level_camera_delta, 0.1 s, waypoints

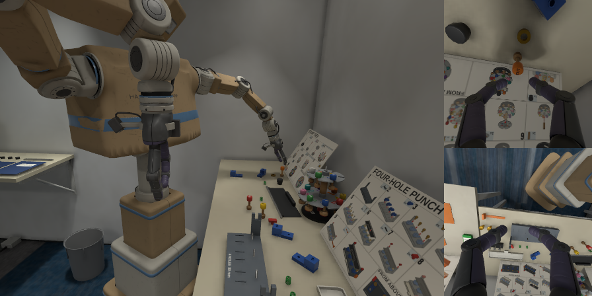R -117 194 428, 0 100 0, -3 0 100, 38, tips 0 -27 146, 0 27 147. L 360 418 1292, 40 91 8, -20 0 98, 38, tips 0 28 146, 0 -27 146. Base. Camera 1291, 0 26 97, 100 -1 0

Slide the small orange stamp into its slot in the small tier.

R500500499500500500501i500501500 L500501501500501500501t500500500i500500500 B500500499
